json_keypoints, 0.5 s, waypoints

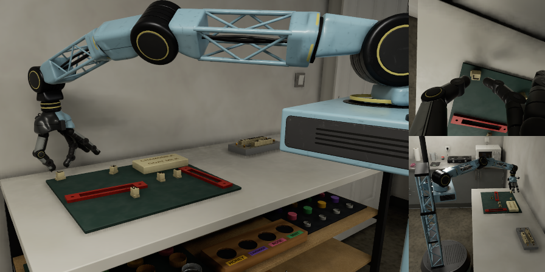R 946 289 67, 0 -6 -100, 3 -100 6, 27, tips 0 -26 176, 30 123 159, 0 24 178, -30 124 157. Base. Camera -106 765 395, 64 -74 -21, -75 -66 2
{"arm": {"points": [945.9, 296.4, 187.1, 944.9, 312.6, 66.0, 946.3, 266.0, 68.7], "thumb": [0.0, -26.4, 175.9], "index": [30.3, 122.8, 158.8], "middle": [0.0, 23.5, 177.8], "ring": [-30.3, 124.3, 157.1]}, "base": [0.0, 0.0, 0.000]}

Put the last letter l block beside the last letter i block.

{"arm": {"points": [945.0, 297.5, 187.5, 943.9, 318.9, 66.0, 945.6, 262.0, 69.3], "thumb": [0.0, -31.4, 175.9], "index": [30.3, 125.2, 156.4], "middle": [0.0, 28.8, 177.8], "ring": [-30.3, 124.0, 156.9]}, "base": [0.0, 0.0, -0.001]}
